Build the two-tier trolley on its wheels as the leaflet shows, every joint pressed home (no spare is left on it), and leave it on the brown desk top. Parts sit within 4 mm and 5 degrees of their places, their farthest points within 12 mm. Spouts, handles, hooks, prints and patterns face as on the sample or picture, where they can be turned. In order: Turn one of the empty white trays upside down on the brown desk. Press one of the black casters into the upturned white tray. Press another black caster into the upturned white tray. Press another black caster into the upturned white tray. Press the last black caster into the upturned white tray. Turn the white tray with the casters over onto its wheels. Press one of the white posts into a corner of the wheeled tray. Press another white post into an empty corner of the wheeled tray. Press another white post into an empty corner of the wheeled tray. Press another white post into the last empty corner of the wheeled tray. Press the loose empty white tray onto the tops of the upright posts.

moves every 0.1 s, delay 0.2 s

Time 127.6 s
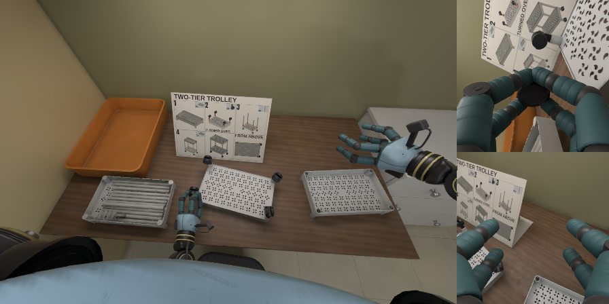C556 R587598325459541581589500545069t519457631i519543631m481543631r481457631e603602209 L469663309505506600525597493000t521505626i519496627m481487630r481516630e413611228 E508556

hold
hold
L500506499
L500510499
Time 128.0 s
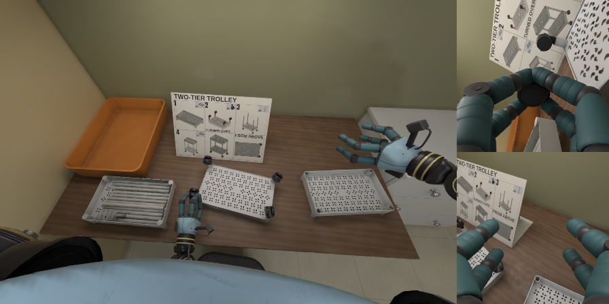C556 R587598325459541581589500545069t519457631i519543631m481543631r481457631e603602209 L469663308506500600526597499000t521505626i519495627m481487630r481516630e415612229 E508556

L500514499
L499516500
L499515500r500459470
L499514499
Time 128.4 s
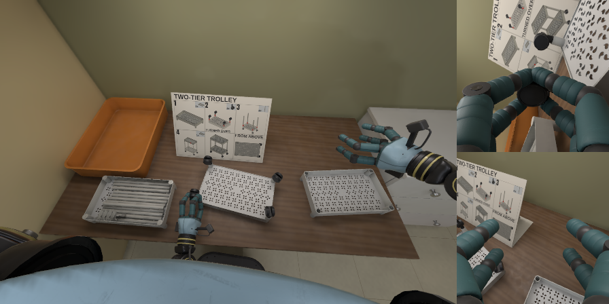C556 R587598325459541581589500545069t519457631i519543631m481543631r481457631e603602209 L469666308505499600526597499000t521505626i519495627m481487630r481515630e416613230 E508556

L499512499
L499511499
hold
hold
